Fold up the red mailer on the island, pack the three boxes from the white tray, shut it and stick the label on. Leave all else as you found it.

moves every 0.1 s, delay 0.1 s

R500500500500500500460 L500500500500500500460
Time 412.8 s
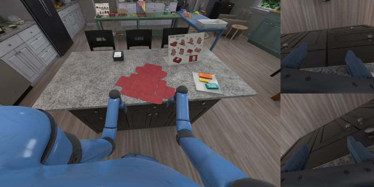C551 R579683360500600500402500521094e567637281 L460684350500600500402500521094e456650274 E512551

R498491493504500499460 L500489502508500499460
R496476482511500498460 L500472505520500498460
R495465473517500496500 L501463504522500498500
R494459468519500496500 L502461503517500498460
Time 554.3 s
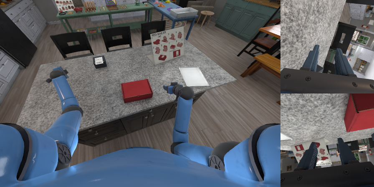C555 R558640369483565574403501477050e561649261 L335638406449550570471413541040e411620301 E500555

hold
hold
B502501496
B506502483
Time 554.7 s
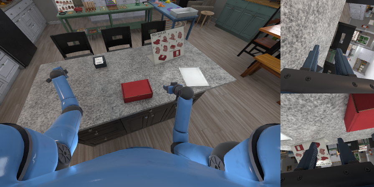C555 R558640369483565574403501477050e561649261 L335638406449550570471413541040e411619301 E500555

B511503465
B516504450
B520505442
B521505439
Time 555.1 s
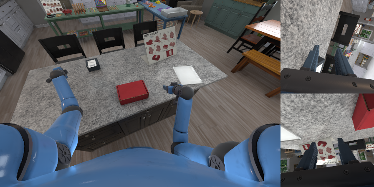C555 R558640369483565574403501477050e561649262 L335638407449550570471413540040e412620302 E500555

R501501502 B519504443
B515503453
R500498496500500500500 B510502468
R500497495 B504501486
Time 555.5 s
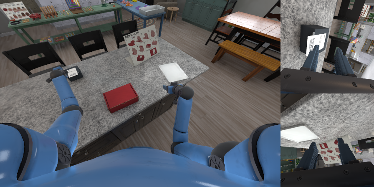C555 R558641368483565574403501477050e561649259 L335639406449550570471414541040e411619299 E500555

hold
hold
hold
hold
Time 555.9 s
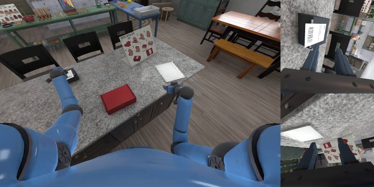C555 R558640369483565574403501477050e561649262 L335638407449550570471413541040e411619301 E500555

hold
hold
hold
hold
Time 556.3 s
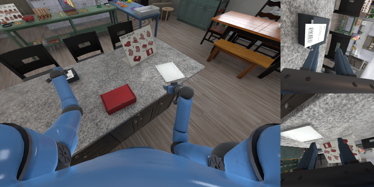C555 R558641369483565574403501477050e560649261 L335638406449550570471414541040e411619300 E500555

hold
R500501499 L500501499
R500507500e500508500 L500507500e500508500
R500516501e500517501 L500516501e500517500
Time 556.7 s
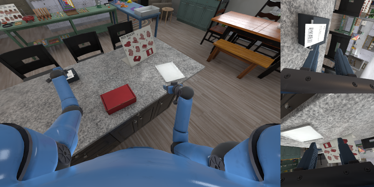C555 R558641369483565574403501477050e561649261 L335638407449550570471413540040e411619301 E500555

R500523501e500522500 L500523501e500522500
R500526500e500522497 L500526500e500522499
R500524499e500521497 L500525499e501521499
R500521499e500520499 L500521499e500520500
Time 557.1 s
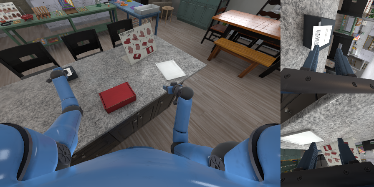C555 R558642369483565574403501477050e560649260 L335640406449550570471414541040e411620301 E500555

R500519499e500520500 L500518500e500520500
R500515499e500520503 L500514500e500520501
R500508500e501514505 L500507500e500514501
hold
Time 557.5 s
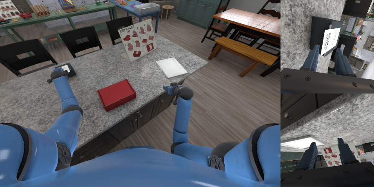C555 R558641369483565574403501477050e561649261 L335639407449550570471413541040e411620301 E500555

hold
hold
hold
L494506508
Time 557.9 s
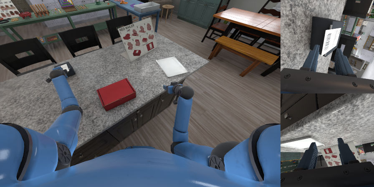C555 R558640369483565574403501477050e561649261 L335638407449550570471413541040e411619301 E500555

L487511518
R500500501 L485511520
L488510516
L494506508
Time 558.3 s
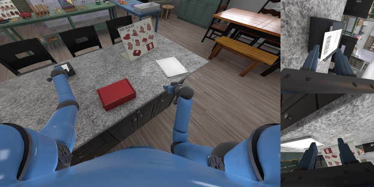C555 R558640369483565574403501477050e561649261 L330642412449550570471413541040e407611306 E500555

hold
hold
L500499499500500500460
hold
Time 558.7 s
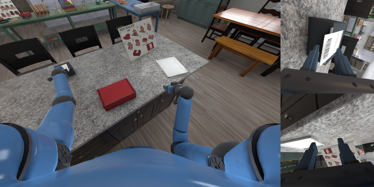C555 R558640369483565574403501477050e561649261 L329643414449550570471413541040e405606309 E500555

hold
hold
L500499500
hold
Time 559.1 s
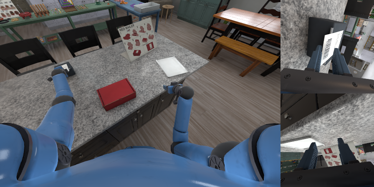C555 R558640369483565574403501477050e561649261 L329644414449550570471414541021e405606309 E500555

hold
hold
hold
hold
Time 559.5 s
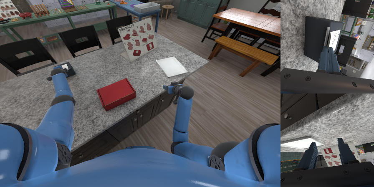C555 R558640369483565574403501477050e561649261 L328642415448548571472412539000e405606309 E500555

hold
L504491495500500500500
L506474492503500502500
L508458490506500504500
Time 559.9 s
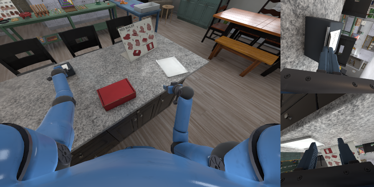C555 R558641369483565574403501477050e561649261 L329641414448548571472412539000e406607308 E500555

L510454489508500505500
L524470487506501504500
L540490485
L552499483500501500500
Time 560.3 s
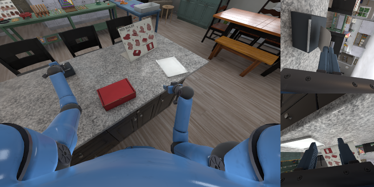C555 R558640369483565574403501477050e560649262 L334624410446537575478407530000e411619302 E500555

L560499480500501500500
L563499478500502501500
L563498477
L563498477501501500500
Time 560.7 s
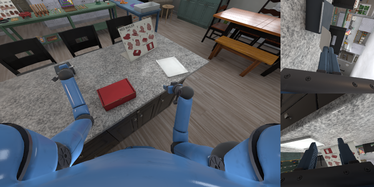C555 R558640369483565574403501477050e561649261 L360624401447537576479407531000e426634291 E500555

L563499478501502500500
L562499478
L562499478500501500500
L563499479500502500500
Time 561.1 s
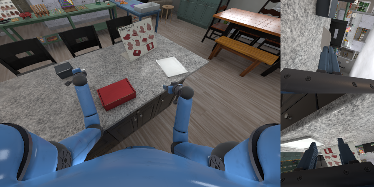C555 R558640369483565574403501477050e561649261 L390622389448536578480407530000e442644277 E500555

L563499478
L563499478501501500500
L563499478501502500500
L563499478
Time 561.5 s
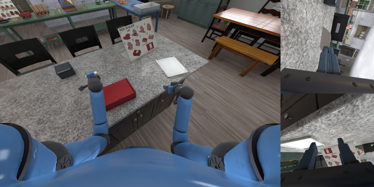C555 R558640369483565574403501477050e561649261 L414622381450535579481406530000e449647269 E500555

L563499478500502500500
L563499479
L562499479500502500500
L557499481
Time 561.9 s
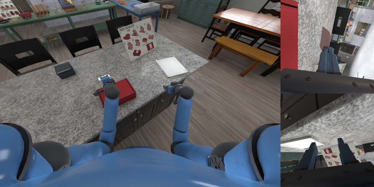C555 R558640369483565574403501477050e561649261 L445621369452535580482406530000e456649261 E500555

L548499484500501501500
L529500491
hold
hold
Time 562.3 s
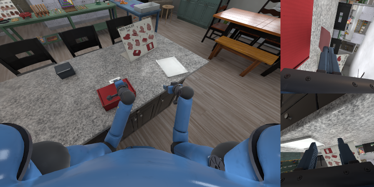C555 R558640369483565574403501477050e560649261 L461620364452534581483406529000e459649260 E500555

L500500501
L501501500
L504510494
L507518489
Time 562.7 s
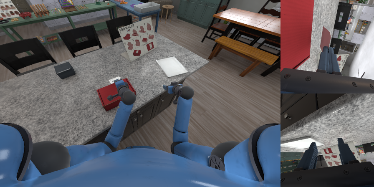C555 R558640369483565574403501477050e561649261 L462621364452534581483406530000e459649260 E500555

L508519487
L507517487
L506516488
L506516490
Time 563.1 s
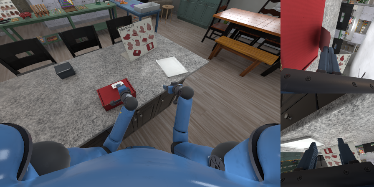C555 R558640369483565574403501477050e561649261 L465629358452534581483406530000e456650253 E500555

L505517491
L505518492
L504518494
L503516495500500500514
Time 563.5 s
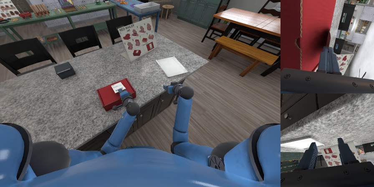C555 R558640369483565574403501477050e561649261 L467636354453534581483406530000e453651248 E500555

L501510497
hold
L500500500
hold
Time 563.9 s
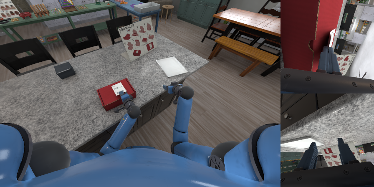C555 R558640369483565574403501477050e561649261 L468641353453534581483406529000e452651246 E500555

hold
hold
hold
hold
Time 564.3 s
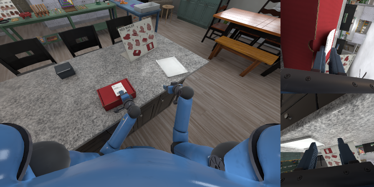C555 R558640369483565574403501477050e561649261 L468641353453534581483406530014e452651246 E500555

hold
L501499500
hold
hold
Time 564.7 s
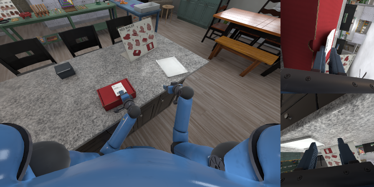C555 R558640369483565574403501477050e561649261 L468641353452534581483406530014e452651246 E500555

hold
L505499490
L510498482
L511497481
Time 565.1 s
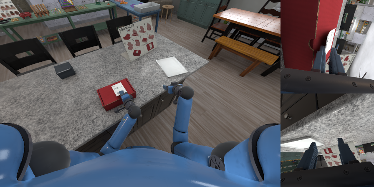C555 R558640369483565574403501477050e561649261 L470640350453534581483406530014e451651245 E500555

L509496486499500499500
L502498497493500496500
L496501507487500492486
L492502514484500490500
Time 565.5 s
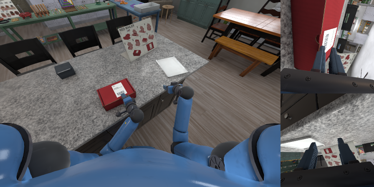C555 R558640369483565574403501477050e561649262 L472639347454542578479409536014e453651248 E500555

L491502516483500490500
L492505514483500491500
L494507511485500492500
L496504506491500495500
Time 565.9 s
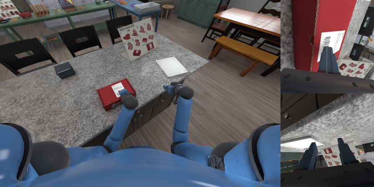C555 R558640369483565574403501477050e561649261 L469641352461564567468423555000e458650257 E500555

L498500501497500498500
hold
hold
L501509500
